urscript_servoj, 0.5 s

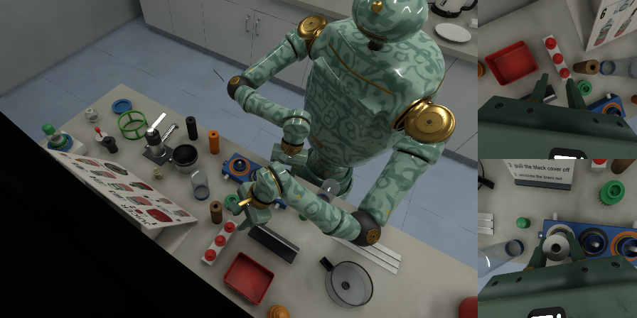R joints 72 8 -82 116 86 -112 -89, 372 80 116, 25 27 -93, 73 -69 -1, 37. L joints 61 23 -40 99 88 -129 -99, 584 154 163, 37 -8 -93, -17 -99 2, 36. Torso joints 287. Base. Camera 743 398 898, -29 -48 -82, -88 48 3
servoj([1.2626, 0.1410, -1.4295, 2.0310, 1.5026, -1.9600, -1.5569]) # right
rq_move(169) # right
servoj([1.0640, 0.4067, -0.7002, 1.7232, 1.5294, -2.2593, -1.7254]) # left
rq_move(172) # left
set_torso([0.287])
set_base([0.000, 0.000, 0.0000])

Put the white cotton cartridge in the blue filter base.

servoj([1.2618, 0.1429, -1.4300, 2.0335, 1.5018, -1.9599, -1.5561]) # right
rq_move(111) # right
set_base([0.000, 0.000, -0.0001])
